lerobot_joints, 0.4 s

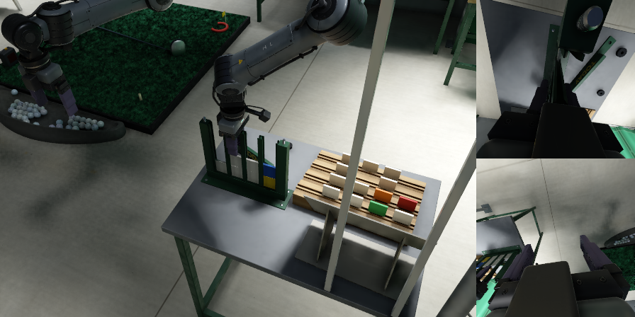R joints 16 5 18 83 -1 -100 -19, 501 -405 357, 0 0 -100, 0 -100 0, 94. L joints 48 5 -113 70 -51 -31 63, 294 4 169, 0 0 -100, -100 0 0, 32. Torso joints 787. Base. Camera 1054 428 1022, -61 -34 -72, -43 90 -6
{"right_j1.pos": 15.7, "right_j2.pos": 5.3, "right_j3.pos": 18.4, "right_j4.pos": 83.5, "right_j5.pos": -0.6, "right_j6.pos": -100.0, "right_j7.pos": -18.5, "right_grip.pos": 100, "left_j1.pos": 48.4, "left_j2.pos": 5.0, "left_j3.pos": -112.6, "left_j4.pos": 70.4, "left_j5.pos": -50.6, "left_j6.pos": -30.8, "left_j7.pos": 63.0, "left_grip.pos": 34, "t1.pos": 786.9, "forward.pos": 0.0, "left.pos": 0.0, "turn_left.pos": 0.0}

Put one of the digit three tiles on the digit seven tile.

{"right_j1.pos": 15.8, "right_j2.pos": 5.3, "right_j3.pos": 18.4, "right_j4.pos": 83.4, "right_j5.pos": -0.6, "right_j6.pos": -100.0, "right_j7.pos": -18.5, "right_grip.pos": 100, "left_j1.pos": 49.6, "left_j2.pos": 6.3, "left_j3.pos": -111.4, "left_j4.pos": 74.1, "left_j5.pos": -53.1, "left_j6.pos": -32.1, "left_j7.pos": 65.1, "left_grip.pos": 34, "t1.pos": 787.0, "forward.pos": -0.1, "left.pos": 0.0, "turn_left.pos": 0.0}
